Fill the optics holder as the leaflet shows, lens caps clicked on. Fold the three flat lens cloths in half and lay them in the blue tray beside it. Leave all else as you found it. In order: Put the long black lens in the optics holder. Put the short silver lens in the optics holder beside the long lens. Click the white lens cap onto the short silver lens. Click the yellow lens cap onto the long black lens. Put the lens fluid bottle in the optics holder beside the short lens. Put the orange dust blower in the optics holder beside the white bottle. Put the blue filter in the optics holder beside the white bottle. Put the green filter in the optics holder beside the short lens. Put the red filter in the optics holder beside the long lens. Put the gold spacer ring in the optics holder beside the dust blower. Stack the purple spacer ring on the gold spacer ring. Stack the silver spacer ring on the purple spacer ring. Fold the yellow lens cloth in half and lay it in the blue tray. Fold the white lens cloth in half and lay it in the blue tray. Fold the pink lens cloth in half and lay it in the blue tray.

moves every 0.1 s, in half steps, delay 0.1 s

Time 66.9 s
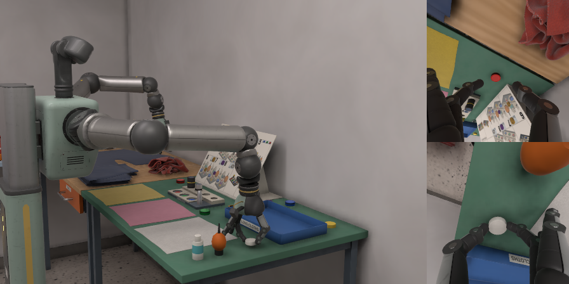C510 R527637600505599509415500553030t500475645i523588641m500523647r477581644e454555570 L443609810518597487558500582051t500535645i523398629m500466647r477398629e355531820

Ri500499501r500497501
R498494500i500497502
Ri500498501
Ri500501500
Ri500500499
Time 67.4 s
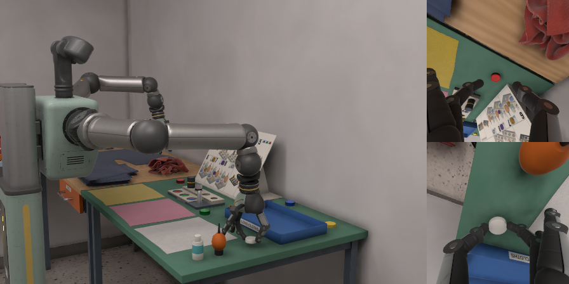C510 R527636600505599509415500553030t500475645i523586642m500523647r477578645e454554570 L443609810518597487558500582051t500535645i523398629m500466647r477398629e355531820

hold
R494488513i500501499
R486474535
R481464552
R478464559500498500500
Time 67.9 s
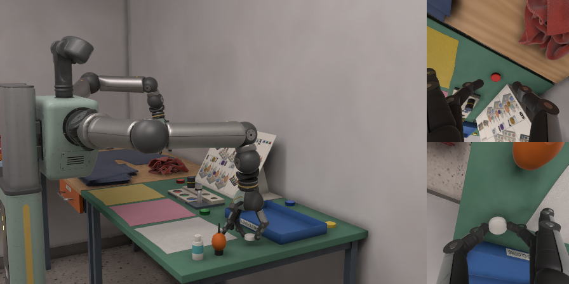C510 R525632605505599509415500553030t500475645i523583644m500523647r477578645e454554571 L443609810518597487558500582051t500535645i523398629m500466647r477398629e355531820

R477468565500494500500e510474512
R476472571500490500500
R477476577500486500500
R473484580500482502500
R472488584502482500500
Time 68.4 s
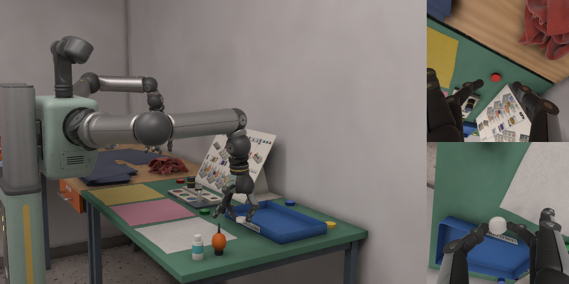C510 R519625624505599509411500545030t500475645i523584643m500523647r477578645e458548575 L443609810518597487558500582051t500535645i523398629m500466647r477398629e355531820

R472488584502480500500t500507498m500489497
R472488586500478500500m500490497e529468540
R473488588500480500500e530464544
R472488586502480500500e528468546
R472490584502480502500
